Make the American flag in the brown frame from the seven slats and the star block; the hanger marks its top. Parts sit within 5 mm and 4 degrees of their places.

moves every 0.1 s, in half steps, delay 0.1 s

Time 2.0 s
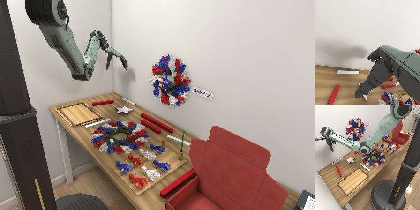C524 R425587619503600505596496529115t519487648i527625649m505626650r484626645e393574529

hold
E510492
E535474
E566452
E586438
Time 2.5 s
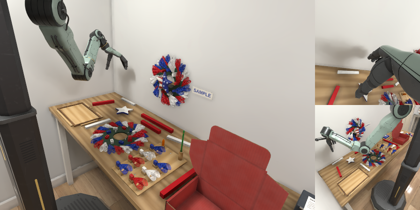C524 R425587619503600505596496529115t519487648i527625649m505626650r484626645e393574529

E587437
E565453
hold
hold
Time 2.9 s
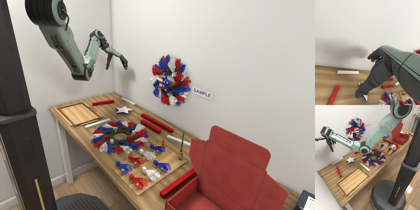C524 R425587619503600505596496529115t519487648i527625649m505626650r484626645e393574529

hold
hold
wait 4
Ri501500500m501500500r500488501
Ri502500500m502500500r500451492
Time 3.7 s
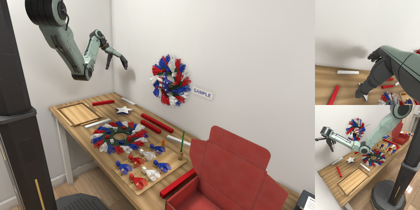C524 R425587619503600505596496529115t519487648i527625649m505626650r484626645e393574529

Ri503500500m502500500r502431465
Rm502500500r503443438
Rr504475447
hold
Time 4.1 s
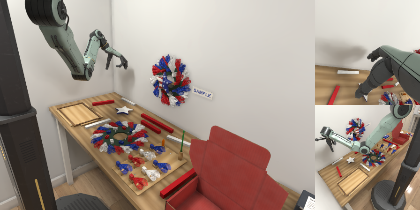C524 R425587619503600505596496529115t519487647i530625649m507626650r486552607e393574529

hold
R501502497i500499500
R507508486t500504501i500494501m500496500
R515516471504500498500t500507501i500491501m500493500
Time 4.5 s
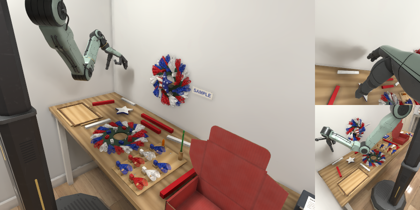C524 R425587619503600505596496529115t519487647i530624649m508626650r487548581e393574529

R526526451510498498500t500509501i500490500m500490500
R533534434516498497500t500510500i500490500m500490500
R536538426519496493500t500510500i500490500m500490500
R538540425520494491500t500510500i500490500m500490500
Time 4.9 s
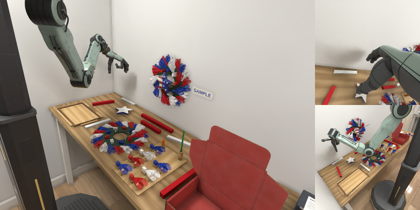C524 R431592609504599512595492529097t520498649i530611650m508615650r487548580e394583516

R540542424520494491500t500510500i500490500m500489500
R544546420515494489500t500511500i500490500m500489500
R551546415508492489500t500511500i500489500m500489500
R554546413502490490500t500510500i500489500m500490500
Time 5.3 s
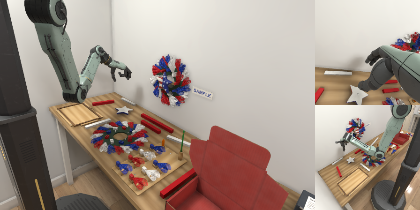C524 R440602592510596526593481532070t520511649i530598650m508601650r487548580e394594489

R556546412498488490500t500510500i500489500m500490500
R559544413493486490500t500509500i500495500m500489500
R561542414492486488500t500509500i500495500m500495500
R563540418492486488500t500503500m500496500
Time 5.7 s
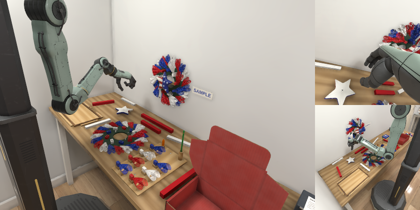C524 R453612573514595526588475542044t520524649i530585650m508587650r487548580e391598467

R564538419493486490500t500503500m500498500
R565536421491486491500t500503499i500498499m500497499r500501499
R564534424491486491500t500501500i501500500m500499500
R565530430489486492500t500501500
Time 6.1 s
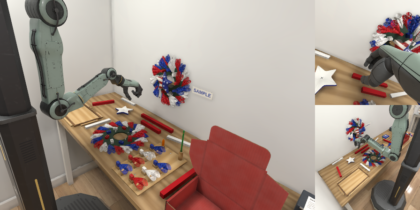C524 R467620554518596523580472553035t520529649i530582650m508583650r487548580e384597456

R565528432488486492500i500501500
R568526433489486492500
R570526432491486491500
R574528430491484491500
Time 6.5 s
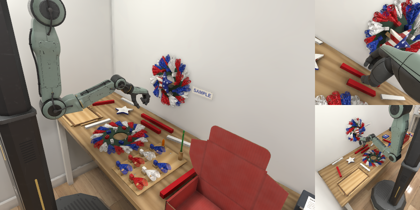C524 R482627539522596518572472564034t520530649i531582650m508583650r487549579e382597458

R580526430490484489500
R584524430489486490500
R584526430488488492500
R587524431490488493500
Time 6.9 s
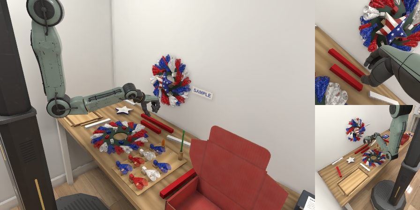C524 R500632523526595515561472574034t520530649i531582650m508583650r487549579e389598463

R588524433491488495500
R589524434494488501500
R589522436500490509500
R583520441505492511500
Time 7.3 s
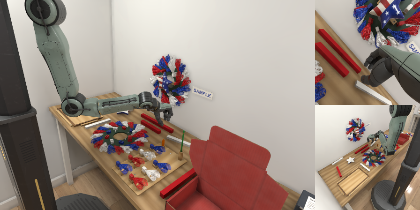C524 R520638507527595512553475581034t520530649i531582650m508583650r487549579e407596465

R572520451508494512500
R564518457506496513500
R557518462505496511500
R549522468503498507500
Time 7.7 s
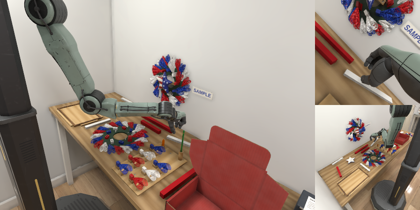C524 R536643496517597519551475582034t520530649i531582650m508583650r487549579e430590462

R536522477502500504500
R516516488
R505508496
hold
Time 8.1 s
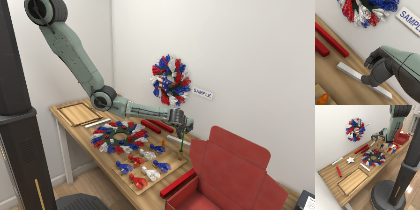C524 R544647491513597521551475583034t520530649i531582650m508583650r487549579e442583459

R500502500500500500500
hold
hold
hold
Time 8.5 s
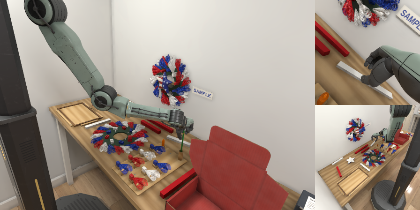C524 R544648491513597521551475583034t520530649i531582650m508583650r487549579e442583459

hold
hold
R502512504493500503500
R508524507486500509500
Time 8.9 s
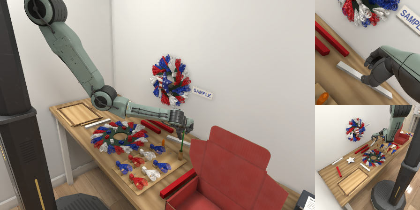C524 R544648491513597521551475583034t520530649i531582650m508583650r487549579e442583459

R511532510483500510500
R510536511481500511500
R506534508485500509500
R504530505489500505500t500502500i500499500m500498500
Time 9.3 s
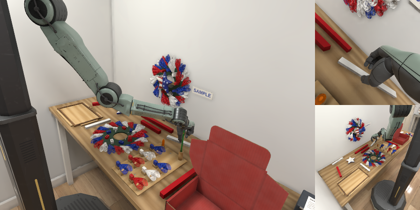C524 R546655492505599509552490585034t520530649i531582650m508583650r487549579e448579461

R501522502t500505500i500496500m500495500
R500512500498500501500t500508500i500492500m500492500
Rt500504500i500491500m500495500
R500500500t500504500i500496500m500495500
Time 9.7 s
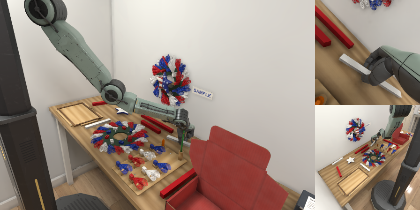C524 R546660492502600504552495585025t520534649i531578650m508578650r487549579e452576463

Rt500503499i500500499m500498499
Rt501511497i499497499m500496498r500500498
Rt501518495i499493498m500493497r500500496
Rt501518494i499491497m500491496
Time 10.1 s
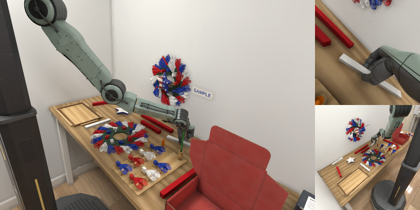C524 R546660492502600504552496585021t520536649i531576650m508576650r487549579e452576463

Rt501518494i499490497m499490496r500500497
Rr500500497
R498498501r500500497
R498482501r500500497
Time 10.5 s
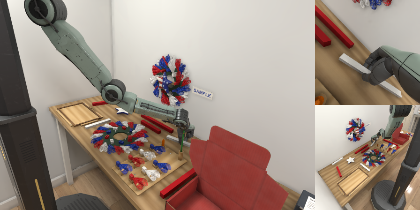C524 R546660492502600504552496585019t520537648i531575650m508575650r487549574e452576463

R495464503t502518495r500501497
R488450508503500496500
R480442514504500494500r500501497
R471440518504500494500
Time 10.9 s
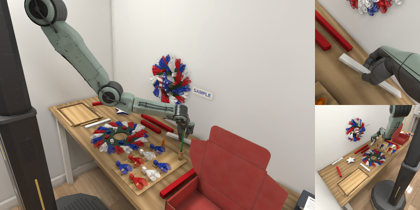C524 R545653493504600505552494585019t520537648i531575650m508575650r487550570e447580463

R462446522508500489500
R455452526510502484500r499502499
R450454530509502482500
R438454538511502482500
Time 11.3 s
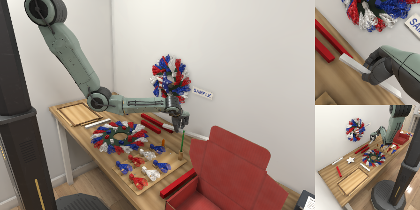C524 R537641498512599509552485584019t520537648i531575650m508575650r487551568e433588464

R425454544511502482500
R415458550509502487500
R408460558504502494500
R403464561
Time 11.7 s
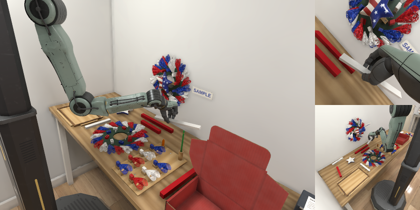C524 R522631508525595516551473582019t520537648i531575650m508575650r486552568e411595465

R400468560501504502500
R399472558
R396476557502504504500
R396480555502504508500
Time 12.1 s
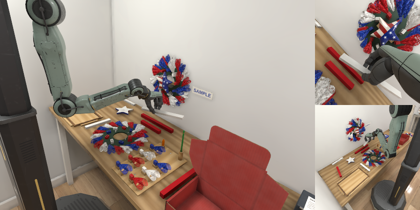C524 R500623521526595515553473580019t520537648i531575650m508575650r486552568e392598464

R397482554500504515500
R399486554498504519500
R399492549494504520500
R400494546493504519500
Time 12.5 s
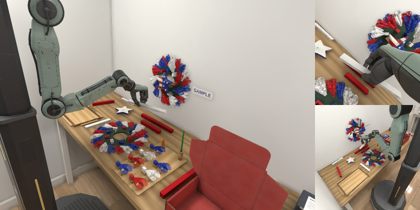C524 R476619533518597513559478578019t520537648i531575650m508575650r486552568e381597459

R403496543494504516500
R406500539493504514500
R407504537492504512500
R410504535493502510500
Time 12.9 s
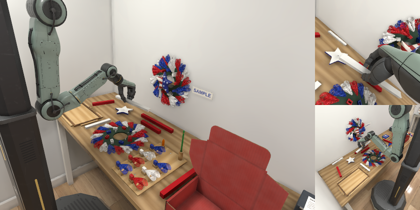C524 R454618542507599507564490577019t520537648i531575650m508575650r486552568e380597453

R414506533493502508500
R415508531493504508500
R417508530494504505500
R418510527497504504500
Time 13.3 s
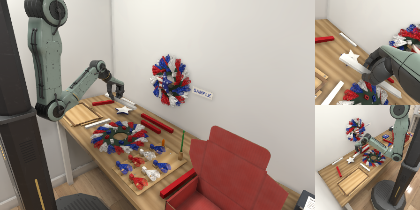C524 R434620549502600501566498575019t520537648i531575650m508575650r486552568e384597451

R416514524
R413516523499502503500
R412516523499504503500
R410518524501504502500
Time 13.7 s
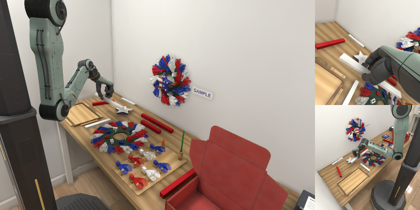C524 R415623555501600500568500573019t520537648i531575650m508575650r486552568e388597450

R407522523
R403524523498502501500
R398526523498504501500
R394532523501504502500
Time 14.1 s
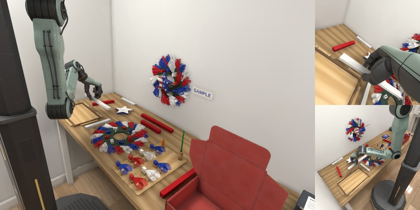C524 R394627560501600500571499571019t520537648i531575650m508575650r486552568e391597455

R390538525503502501500
R389542523504502498500
R392548519504502498500
R397556519501500497500
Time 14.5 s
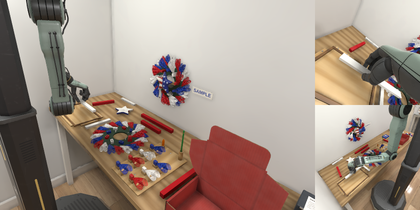C524 R370635565503600502573497569019t520537648i531575650m508575650r486552568e388598466

R415558517499500498500
R443554511
R472542506
R492524502
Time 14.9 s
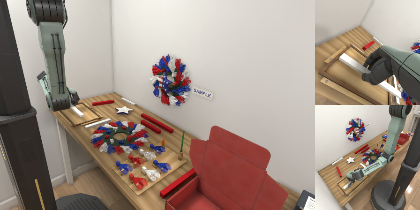C524 R351648568505600502573495568019t520537648i531575650m508575650r486552568e381597475

R500510500
R502504499498500501500
hold
R500500500
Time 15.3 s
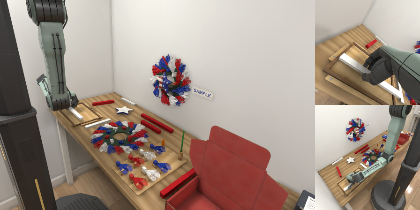C524 R350652569504600502573495568019t520537648i531575650m508575650r486552568e380597475

hold
hold
hold
hold
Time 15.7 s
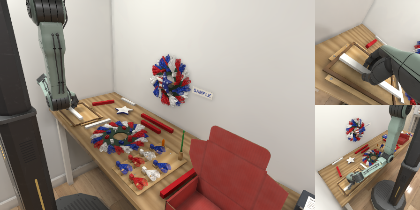C524 R350652569504600502573496568019t520537648i531575650m508575650r486552568e380597476

hold
hold
R499512498502498499500
R499522498502496499500
R499524498
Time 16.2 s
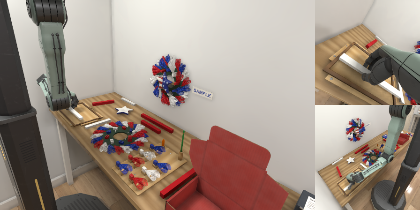C524 R350653569505600502572495569019t520537648i531575650m508575650r486552568e381597475

R500520500
R497512504
R495504504
R496504502503500501500
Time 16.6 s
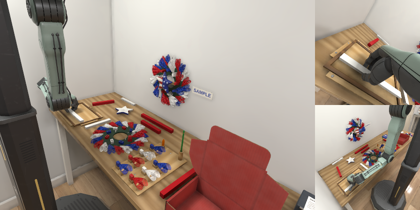C524 R349657569505600502572495570019t520537648i531575650m508575650r486552568e381597475

R500506500504500505500
R502506499
R502506499504500503500t501519494m500492497
hold
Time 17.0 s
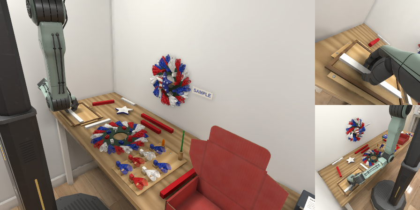C524 R349658569503600504572495570019t520537648i531575649m508575650r486552568e381597474

hold
R500502500
hold
Rt501514496i499493498m500494498
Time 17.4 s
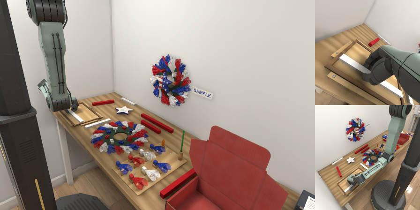C524 R349659569502600505572495569019t520537648i531575650m508575650r486552568e382597474

Rt500505499i500498499m500498499
R500498500t500499500i500501500m499500500
Rm500501500
Ri500501500
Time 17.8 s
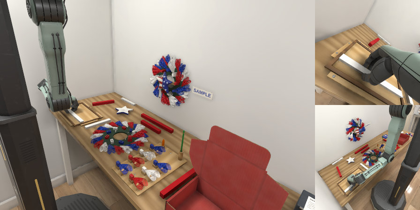C524 R349659569502600505572495569021t520536649i531576650m508576650r486552568e382597474

R500498500t500499500i500501500m500501500
R500494500i500501500
R506476499t500496500i500503500m500504500
R517460494500506500500t500497500r500499501
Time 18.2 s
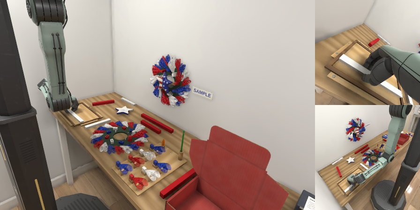C524 R349658569502600506572495569024t519534649i531577650m508577650r486552568e382597474

R553462482500518500500i500503500r500498505
R589470469500530500500r501497508
R618478454500538500500r501498508
R634482442500546500500r500499506
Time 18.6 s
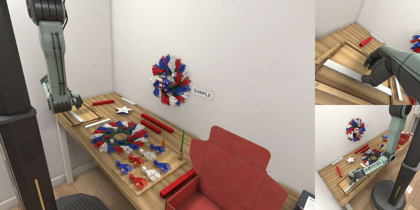C524 R360650565502600505580495560030t519531649i531580650m508581650r486550573e386597469

R639486433499548498500r500500504
R636486432500548496500r500500502
R632486432497548495500
R630486433496548495500
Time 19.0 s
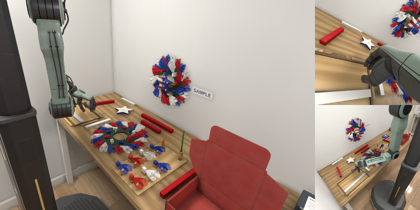C524 R390646551504600505596495529031t519531649i531581650m508581650r487549579e393597457

R622488439495544494500
R613488445495538494500
R609490445493534494500
R602490444493532494500
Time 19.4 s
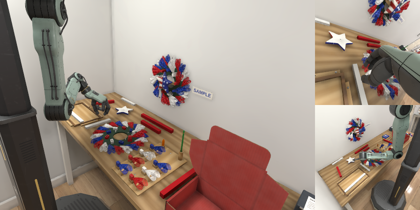C524 R417643538506600500600494497031t519531649i531581650m508581650r487549579e391597449

R597490444493532494500
R596490440493530494500
R593490435493528494500
R591490431493526494500
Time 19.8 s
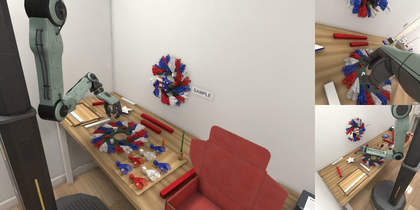C524 R439641525507600494596492474031t519531649i531581650m508581650r487549579e387597449

R587492426496524495500
R584492424496524495500
R579492419495524494500
R577494418497520493500
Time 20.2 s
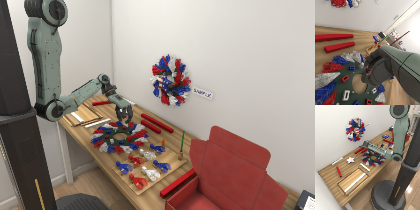C524 R458639508506599489589490456031t519531649i531581650m508581650r487549579e382597451

R575496414498518492500
R571496412498516492500
R570496408498514492500
R567496407499514489500
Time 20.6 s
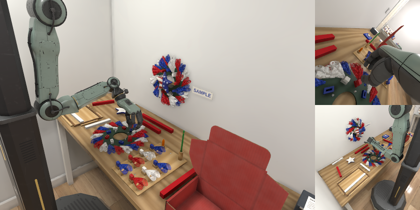C524 R475638489508599488582487444031t519531649i531581650m508581650r487549579e379597454

R564496406499514489500
R561496403498512490500
R560496401498510490500
R558496398498510490500
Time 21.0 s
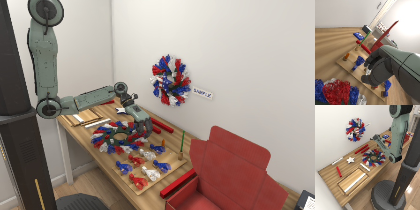C524 R489637469512598487575483436031t519531649i531581650m508581650r487549579e378597458

R561496394498510490500
R566496390498510490500
R570500386497512493500
R581512385496510495500
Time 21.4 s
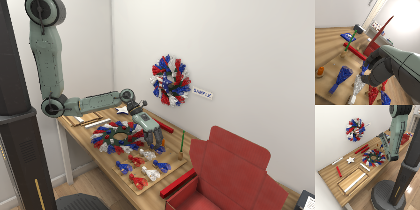C524 R503636445517598486569479431031t519531649i531581650m508581650r487549579e384598463

R593526386496508497500
R588534404495506498500
R573536435
R549528464496500500500
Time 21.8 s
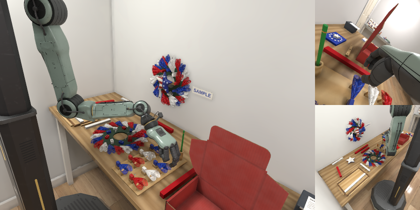C524 R521641422517597483565477427031t519531649i531581650m508581650r487549579e403597462

R526516481
R512508492
hold
R502502499
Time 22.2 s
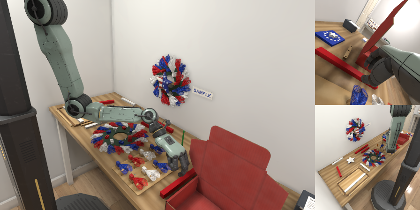C524 R528646416516597482565476428031t519531649i531581650m508581650r487549579e411595460

hold
hold
hold
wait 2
R505512496505500506500
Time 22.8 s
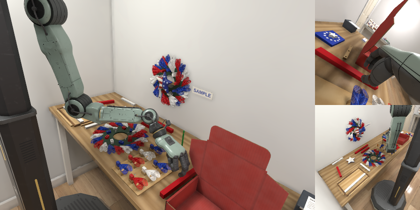C524 R529646416517597482565475428031t519531649i531581650m508581650r487549579e411595460

R509524491511500510500
R512532488515500513500
R511536486518500516500
R510534489515500513500
